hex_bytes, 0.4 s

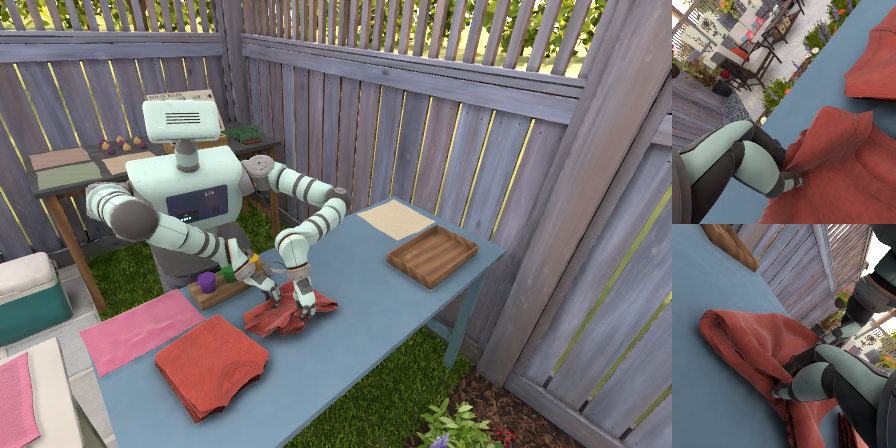R -165 751 733, 17 98 -8, 90 -18 -40, 3, tips 13 37 105, 19 53 105, 3 53 105. L -59 706 646, -6 99 9, -58 -11 80, 4, tips 13 -21 104, 18 -38 104, 3 -38 105. Base. Camera 775, 2 53 85, 100 -4 0

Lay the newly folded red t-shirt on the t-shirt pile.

7FE81070A8737F782AFFF800800800800800800800800800800800800800800800FFF800800800800800800800800800800800800
